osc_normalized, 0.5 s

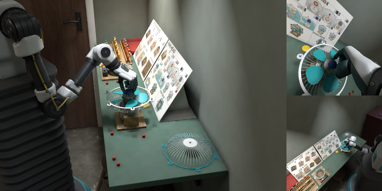R 389 -326 169, 0 0 -100, 74 -68 0, 12, tips 10 28 123, 19 66 125, 6 43 69, -10 40 62, -21 39 56. Base. Camera -350 -1303 848, 56 66 -50, 76 -65 -1

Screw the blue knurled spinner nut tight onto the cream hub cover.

[0.001, -0.004, -0.002, -0.004, 0.002, -0.263, 0.99, 0.016, 0.000, -0.002, 0.000, 0.000, 0.000, 0.000, 0.004, -0.026, 0.001, 0.002, -0.024, -0.004, 0.000, -0.009, 0.000, 0.000, 0.000]
